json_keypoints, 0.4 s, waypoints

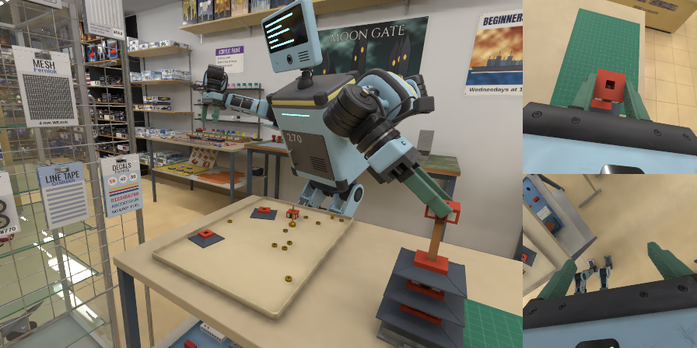R 438 -278 314, 17 0 -98, 0 -100 0, 110. L 518 718 246, -24 72 -64, 95 32 0, 41. Base. Camera 976 865 386, -58 -78 -25, -81 59 3
{"right": {"points": [417.4, -278.4, 432.2, 438.5, -212.9, 314.3, 437.9, -342.9, 313.7]}, "left": {"points": [546.7, 631.1, 323.4, 546.5, 727.7, 246.0, 488.9, 708.5, 246.0]}, "base": [0.0, 0.0, 0.000]}

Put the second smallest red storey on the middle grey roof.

{"right": {"points": [417.4, -278.6, 432.2, 438.5, -213.1, 314.3, 437.9, -343.1, 313.7]}, "left": {"points": [546.8, 630.9, 308.3, 541.9, 726.0, 230.9, 493.7, 709.8, 230.8]}}
